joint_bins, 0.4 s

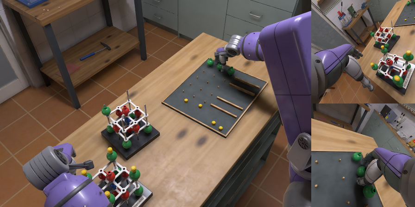R joints 69 85 -72 60 68 -39 54, 389 -733 39, 0 0 -100, 48 -87 0, 47, tips 15 16 124, 24 78 125, 7 78 125, -10 40 66. L joints 102 25 -44 61 75 -86 -24, 645 131 277, 0 0 -100, -62 79 0, 96, tips 15 12 123, 21 -106 124, 4 -106 125, -13 -107 122. Torso joints 459. Base. Camera 246 419 978, 28 -63 -73, -93 -35 -6

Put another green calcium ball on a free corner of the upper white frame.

128 128 128 128 128 128 128 95 128 132 128 128 123 128 128 123 128 128 128 128 128 128 128 128 128 128 128 255 128 128 128 128 128 128 128 128 128 128 128 128 128 128 128 128
